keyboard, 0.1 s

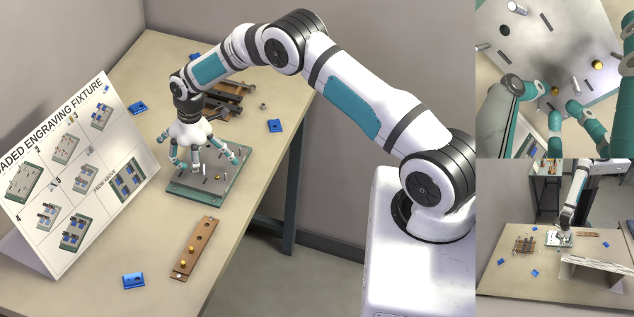R -105 1303 1324, 0 100 -1, -37 -1 -93, 30, tips 0 -23 146, 104 -34 136, 13 18 146, -13 19 146, -105 -34 135. Base. Camera 1364, 1 70 72, 100 -1 0

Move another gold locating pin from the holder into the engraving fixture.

> d1 r10 s7 z2 little -1 0 -1
